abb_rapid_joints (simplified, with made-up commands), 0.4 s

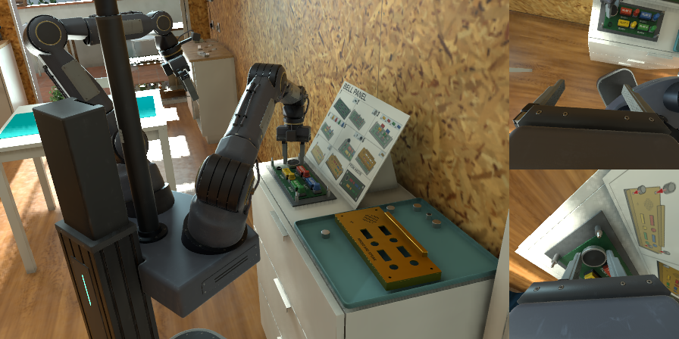R joints -28 71 -16 50 -4 77 -2, 574 -1 846, -15 -8 -99, 42 -91 0, 46. L joints 1 -16 13 111 -11 72 -19, 336 213 1123, 27 -15 -95, -50 -86 0, 110. Torso joints 487. Base. Camera -556 -875 1493, 66 62 -43, 66 -75 -7
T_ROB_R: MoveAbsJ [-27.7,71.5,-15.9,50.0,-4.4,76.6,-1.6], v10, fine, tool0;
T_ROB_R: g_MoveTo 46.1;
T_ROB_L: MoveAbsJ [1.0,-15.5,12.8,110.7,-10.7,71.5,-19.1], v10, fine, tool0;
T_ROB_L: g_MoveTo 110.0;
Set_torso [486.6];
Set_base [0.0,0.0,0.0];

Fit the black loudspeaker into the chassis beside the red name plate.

T_ROB_R: MoveAbsJ [-27.0,73.7,-15.7,45.9,-4.2,80.7,-1.9], v50, fine, tool0;
T_ROB_R: g_MoveTo 36.1;
